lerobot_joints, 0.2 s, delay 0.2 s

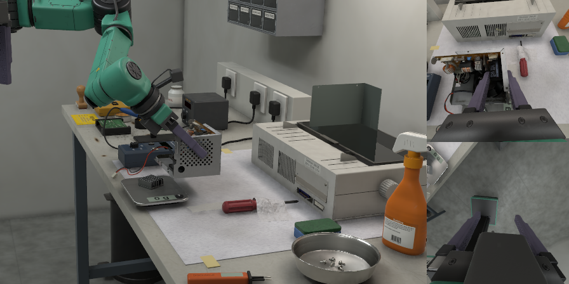R joints 120 60 -96 104 -70 105 -134, 371 -181 1105, 0 0 -100, 0 -100 0, 80. L joints 94 33 -119 101 48 -86 -53, 576 207 916, 48 51 -71, 73 -68 1, 36. Torso joints 755. Camera 1148 -1000 1327, -39 88 -28, 91 41 3
{"right_j1.pos": 120.2, "right_j2.pos": 59.7, "right_j3.pos": -96.1, "right_j4.pos": 104.1, "right_j5.pos": -70.0, "right_j6.pos": 105.4, "right_j7.pos": -133.6, "right_grip.pos": 100, "left_j1.pos": 93.8, "left_j2.pos": 32.9, "left_j3.pos": -119.3, "left_j4.pos": 101.1, "left_j5.pos": 47.6, "left_j6.pos": -86.3, "left_j7.pos": -53.0, "left_grip.pos": 45, "t1.pos": 755.4}

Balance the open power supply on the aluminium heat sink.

{"right_j1.pos": 120.2, "right_j2.pos": 59.8, "right_j3.pos": -96.1, "right_j4.pos": 104.2, "right_j5.pos": -70.0, "right_j6.pos": 105.3, "right_j7.pos": -133.6, "right_grip.pos": 100, "left_j1.pos": 92.3, "left_j2.pos": 30.9, "left_j3.pos": -117.9, "left_j4.pos": 113.7, "left_j5.pos": 47.8, "left_j6.pos": -97.3, "left_j7.pos": -42.9, "left_grip.pos": 0, "t1.pos": 755.5}
